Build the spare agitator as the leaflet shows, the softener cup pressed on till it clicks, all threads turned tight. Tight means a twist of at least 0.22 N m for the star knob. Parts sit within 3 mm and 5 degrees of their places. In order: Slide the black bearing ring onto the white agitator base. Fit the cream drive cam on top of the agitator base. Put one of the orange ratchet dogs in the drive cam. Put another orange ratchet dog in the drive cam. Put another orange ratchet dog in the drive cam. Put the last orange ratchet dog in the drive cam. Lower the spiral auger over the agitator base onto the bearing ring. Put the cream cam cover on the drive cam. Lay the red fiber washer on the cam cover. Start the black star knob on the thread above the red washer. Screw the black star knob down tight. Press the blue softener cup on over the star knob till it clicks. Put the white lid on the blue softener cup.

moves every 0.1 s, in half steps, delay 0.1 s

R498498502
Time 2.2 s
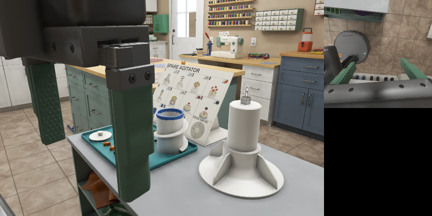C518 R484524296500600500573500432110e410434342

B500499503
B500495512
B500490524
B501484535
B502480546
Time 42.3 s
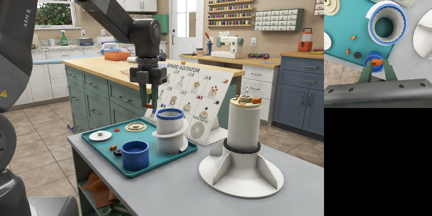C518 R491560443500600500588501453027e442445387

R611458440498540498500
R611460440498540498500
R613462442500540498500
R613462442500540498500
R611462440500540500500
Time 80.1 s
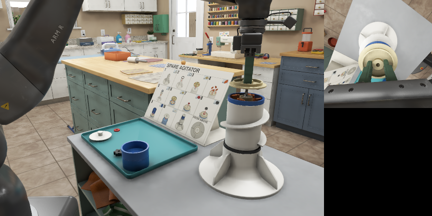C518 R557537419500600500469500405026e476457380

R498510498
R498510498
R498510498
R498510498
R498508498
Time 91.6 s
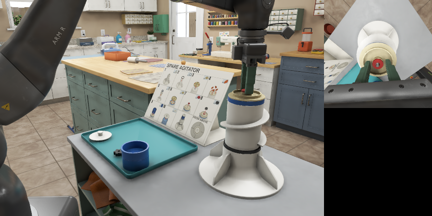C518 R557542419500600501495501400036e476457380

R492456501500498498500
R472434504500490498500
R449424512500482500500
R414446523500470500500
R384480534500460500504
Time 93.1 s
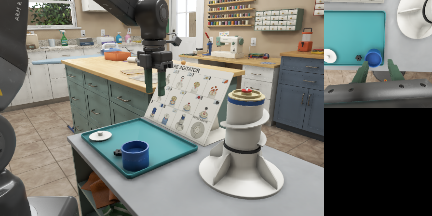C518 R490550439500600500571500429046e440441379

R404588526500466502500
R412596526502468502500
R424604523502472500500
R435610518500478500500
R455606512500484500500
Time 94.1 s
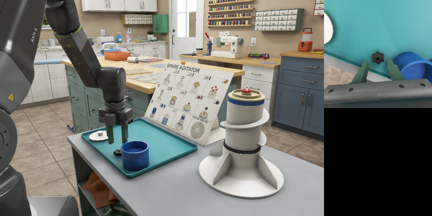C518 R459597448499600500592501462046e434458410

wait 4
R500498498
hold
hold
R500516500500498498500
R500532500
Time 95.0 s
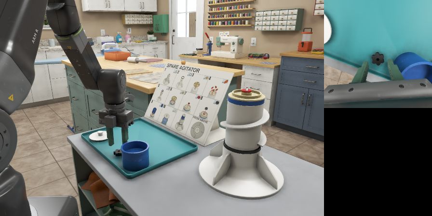C518 R459598448499600501592501462046e434458409

R498536500
R500528498500500500482
R500514498
hold
hold
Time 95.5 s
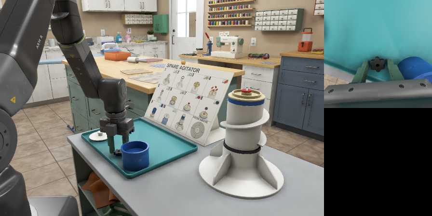C518 R459605449500600500593500463033e435464415

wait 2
R498496498500500500494
R500478498
R500454498
R504424498500498500500
R508400495500494500500
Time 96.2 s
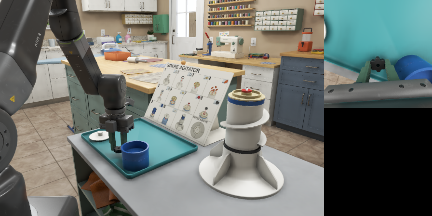C518 R459599449500600500593500463033e434458408

R517380492500486500500
R529370489500480500500
R545370486500470500500
R557376483500462500500
R572388478500452500500
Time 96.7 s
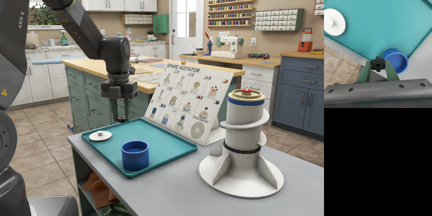C518 R465570447500600501597500477033e433445390

R586398473498442500500
R598410468498432498500
R606422467500426498500
R615436464500422500500
R621448461500418500500
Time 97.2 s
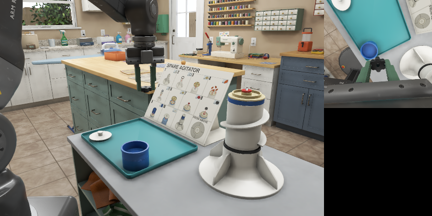C518 R489543440500600500595500532033e438440376

R625460461500414498500
R625466459500412498500
R625472459500410498500
R627474459502410498500
R625480461500412498500
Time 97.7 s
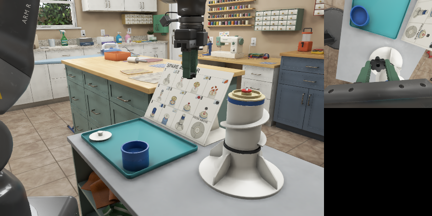C518 R522533429499600500544501590033e453444377

R623486461500414498500
R609498464500422500500
R592510468500434500500
R559522481500456498500
R529526489500476498500
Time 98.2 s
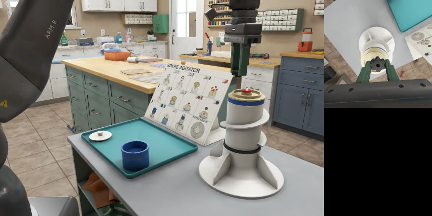C518 R553531420499600500473500596033e472454379

R508516495
R500506498
hold
hold
hold
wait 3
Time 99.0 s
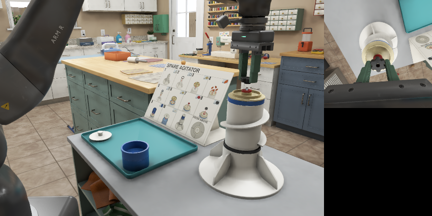C518 R557535419500600499463501593033e475457380

R496500498502500500500
R496502498
R498506496
R500508498
R498508498
R498506498
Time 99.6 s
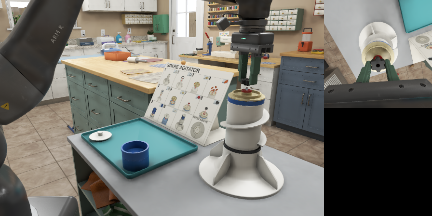C518 R557536419500600500463500593033e476457380

R498506498
R498508498
R498506498
hold
hold
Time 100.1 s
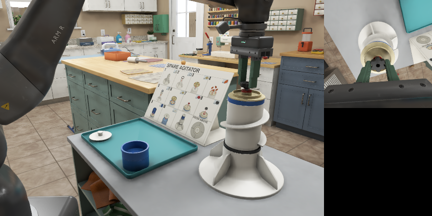C518 R557538419500600500463500593033e476457380

R498500498500550500500
R498500498500600500500
R498498498500620500500
R498498498500622500500
R498498498500622500500
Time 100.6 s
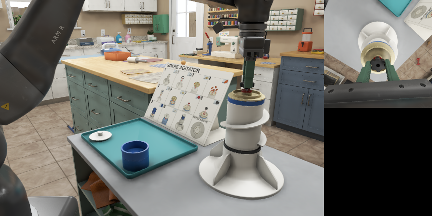C518 R557538419500600500530500595033e476457380

R498498498500622500500
R498498498500622500500
R498498498500622500500
R498498498500622500500
R498498498500622500500
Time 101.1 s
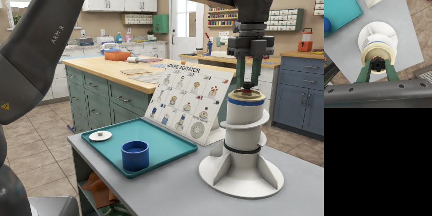C518 R557538419500600500600500503033e476457380

R498498498500622500500
R498498498500622500500
R498498498500622500500
R498498498500622500500
R498498498500622500500
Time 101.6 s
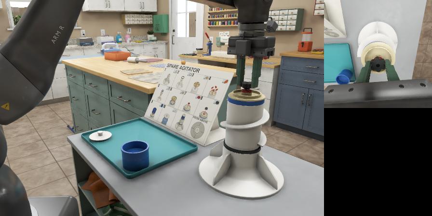C518 R557539419500600500546500411033e476457380

R498498498500622500500
R498498498500622500500
R498498498500622500500
R498498498500622500500
R498498498500622500500
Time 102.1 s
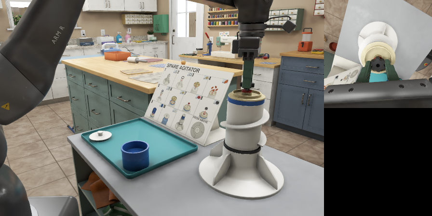C518 R557539419500600500450500413033e476457380

R498498498500622500500
R498498498500622500500
R498498498500622500500
R498498498500622500500
R498498498500622500500
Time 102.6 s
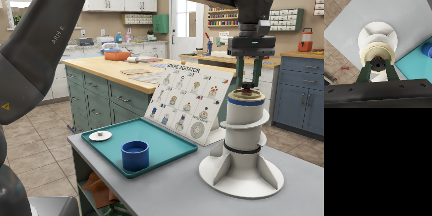C518 R557539419500600500402500518033e476457380

R498498498500614500500
R498498498500572500500
R498498498500528500500
hold
hold
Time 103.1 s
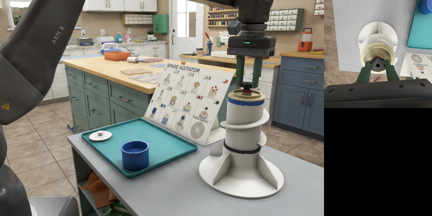C518 R557539419500600500426500567033e476457380

R498498498500500500513
hold
hold
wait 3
R498500498500492500500
R498500498500452500500
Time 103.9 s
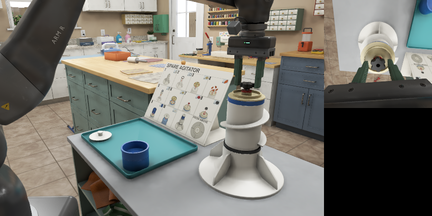C518 R557539419500600500426500567046e476457380

R498498498500408500500
R498498498500386500500
R498498498502382500500
R498498498502380500500
R498498498500380500500
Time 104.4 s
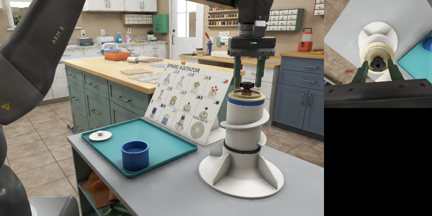C518 R557539419500600500400500496046e476457380

R498498498500382500500
R498498500500382500500
R498498498500382500500
R498498498500382500500
R498498498500382500500
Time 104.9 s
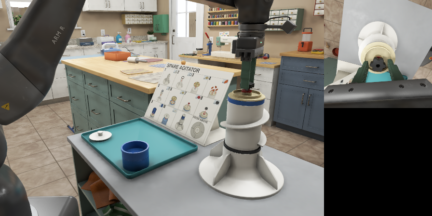C518 R557539419500600500468499405046e476457380

R498498498502382500500
R498498498500380500500
R498498498500380500500
R498498500500382500500
R498498498500382500500
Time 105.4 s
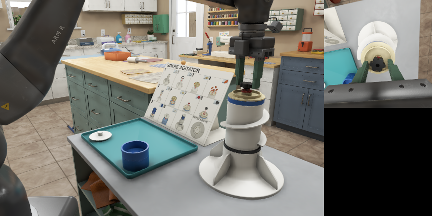C518 R557539419500600500561500421046e476457380

R498498498500382500500
R498498498500382500500
R498498498500382500500
R498498498500382500500
R498498498502380500500
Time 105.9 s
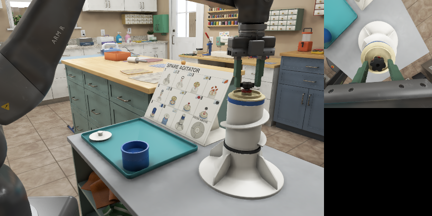C518 R557539419500600500599500517046e476457380

R498498498502380500500
R498498498500382500500
R498498498500390500482
R498498500500430500500
R498498498500474498500
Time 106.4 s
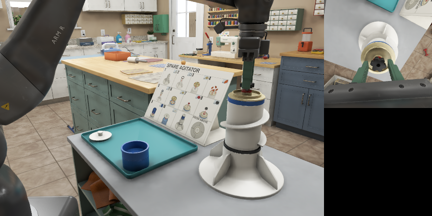C518 R557539419500600500532500595046e476457380

hold
hold
hold
R498500498500548500494
R498500498500598500500
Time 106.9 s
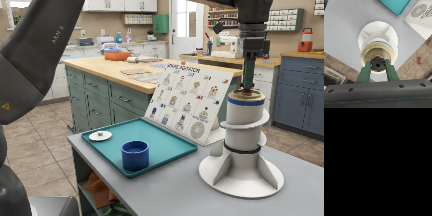C518 R557539419500600500533500594033e476457380

R498500498500618500500
R498500498500618500500
R498500498500618500500
R498500498500618500500
R498500498500620500500
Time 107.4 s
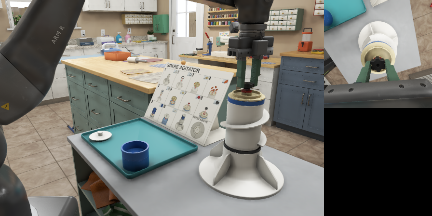C518 R557539419500600500597500525033e476457380

R498500498500620500500
R498500498500618500500
R498500498500618500500
R498500498500618500500
R498500498500620500500
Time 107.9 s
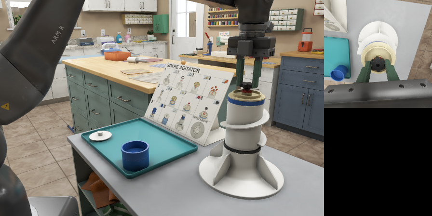C518 R557539419500600500567500426033e476457380

R498500498500620500500
R498500498498618500500
R498500498498618500500
R498500498500620500500
R498500498500620500500
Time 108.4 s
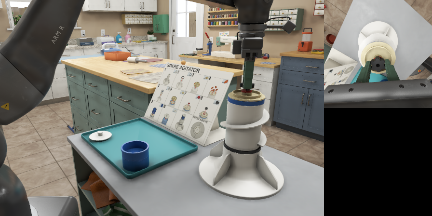C518 R557539419500600500465500406033e476457380

R498500498500618500500
R498500498500618500500
R498500498500618500500
R498500498500618500500
R498500498500620500500
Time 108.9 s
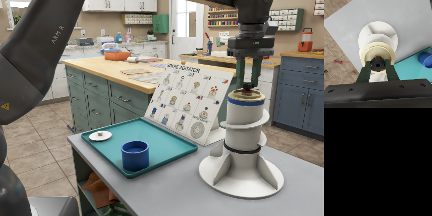C518 R557539419500600500401500487033e476457380

R498500498500620500500
R498500498500610500500
R498500498500570500500
hold
R498498498500504500500
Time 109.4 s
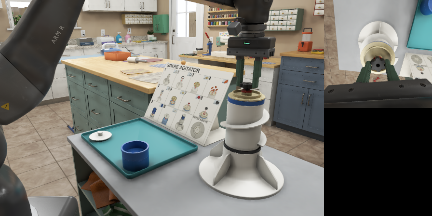C518 R557539419500600500426500567033e476457380

hold
R498498498500500500513
hold
hold
hold
R498498498500492500500
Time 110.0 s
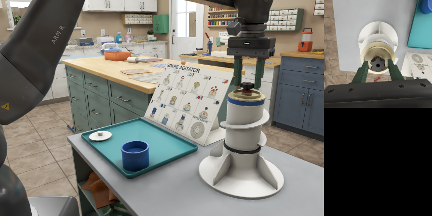C518 R557539419500600500426500567046e476457380

R498498498500452500500
R498498498500408500500
R498498498500386500500
R498498498500382500500
R498498498500382500500
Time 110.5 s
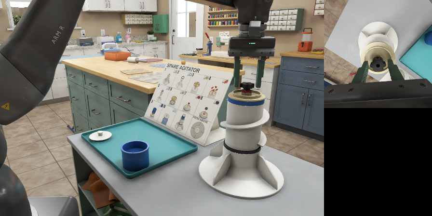C518 R557539419500600500400500507046e476457380

R498498498500382500500
R498498498500380502500
R498498498500380502500
R498500498500382500500
R498500498502382500500
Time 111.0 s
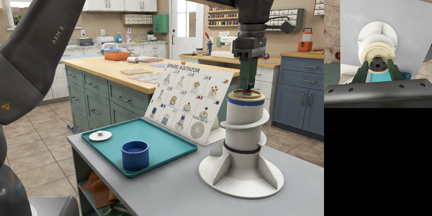C518 R557539418500600500448499415046e476457380

R498498498500382500500
R500498498500382500500
R498498500500382500500
R498498498500382500500
R498498498500380500500
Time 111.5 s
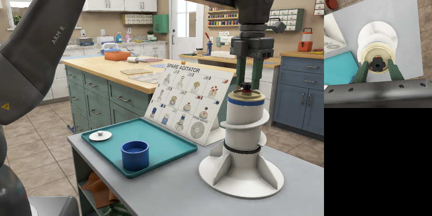C518 R557539418500600500560500420046e476457380

R498498498500380500500
R498498498500382500500
R498498498500382500500
R498498498500382500500
R498498498502382500500
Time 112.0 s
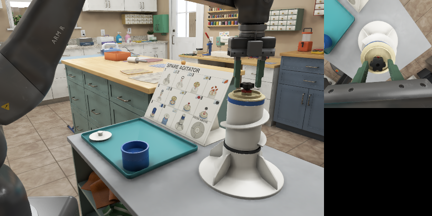C518 R557539418500600500600500506046e476457380

R498498498502382500500
R498498498500382500500
R498498500500380500500
R498498500500388500482
R498498498500430500500
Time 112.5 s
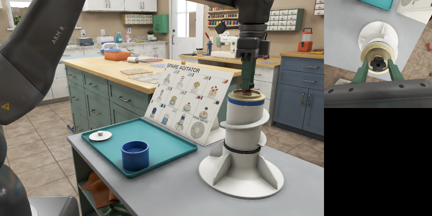C518 R557539419500600500541500591046e476457380

R498498498500474498500
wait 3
R498498498500500500494
hold
hold
R498498498500550500500
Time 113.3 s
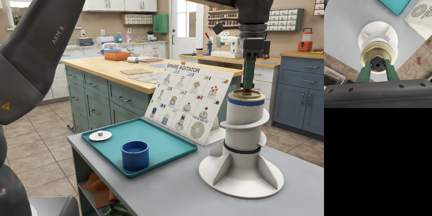C518 R557539419500600500521500598033e476457380

R498498498500598500500
R498498498500616500500
R498498498500618500500
R498498498500620500500
R498498498500618498500
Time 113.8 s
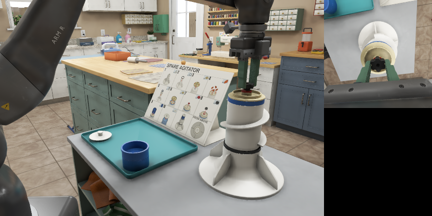C518 R557539418500600500589500545033e476457380

R498498498500618498500
R498498498500618500500
R498498498500620500500
R498498498500620500500
R500498498500618500500
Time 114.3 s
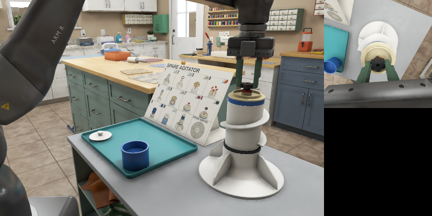C518 R557539418500600500581500442033e476457380

R500498498500618500500
R500498498498620500500
R500498498498620500500
R500498498500618500500
R500498498500618500500
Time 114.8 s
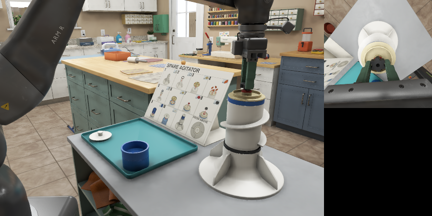C518 R557539419500600500486500401033e476457380

R500498498498618500500
R500498496498620500500
R500498496498620500500
R498498496498618500500
R498498496500618500500
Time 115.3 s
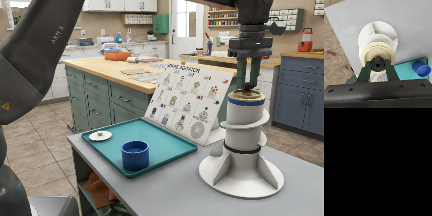C518 R557539419500600500406500467033e476457380

R498498496500620500500
R498498496500620500500
R498498496500610502500
R498498496500570502500
hold
